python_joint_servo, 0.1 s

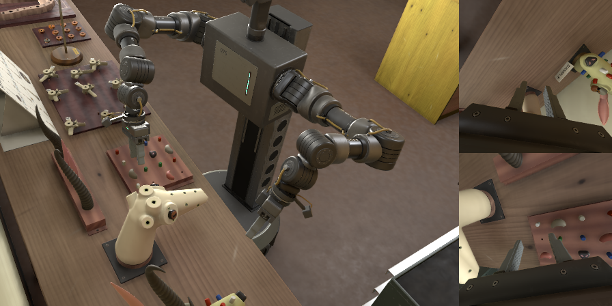R joints 109 3 -105 81 -60 16 5, 585 45 138, 14 30 -94, -18 -93 -32, 52. L joints 137 74 -122 105 -71 5 51, 532 511 204, 50 -9 -86, 82 35 45, 34. Torso joints 648. Base. Camera 1165 901 1162, -56 -46 -68, -72 68 13
right.servo_j([1.904, 0.054, -1.824, 1.408, -1.048, 0.281, 0.083])
right.gripper.move(0.052)
left.servo_j([2.392, 1.284, -2.123, 1.829, -1.239, 0.090, 0.884])
left.gripper.move(0.034)
torso.move(0.648)
base.move(0.000, 0.000, 0.000)

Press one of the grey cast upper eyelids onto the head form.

right.servo_j([1.885, -0.026, -1.919, 1.310, -1.134, 0.363, 0.017])
left.servo_j([2.391, 1.284, -2.124, 1.828, -1.238, 0.090, 0.883])
